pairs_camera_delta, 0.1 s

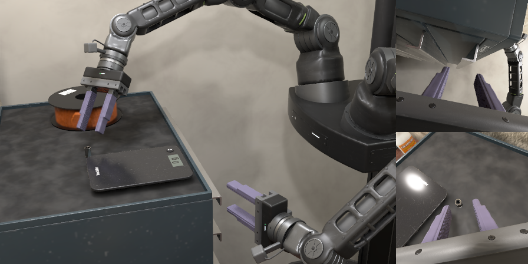R -257 -13 1300, -26 94 -23, -90 -15 40, 42. L 80 146 1193, -58 -31 75, -2 -92 -40, 50. Camera 665, -2 -92 -39

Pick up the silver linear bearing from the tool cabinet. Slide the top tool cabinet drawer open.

R: position x=-2 y=+20 z=-5 rotation rx=+0.0 ry=-1.8 rz=-0.8 grip=-10 | L: position x=-19 y=-2 z=+4
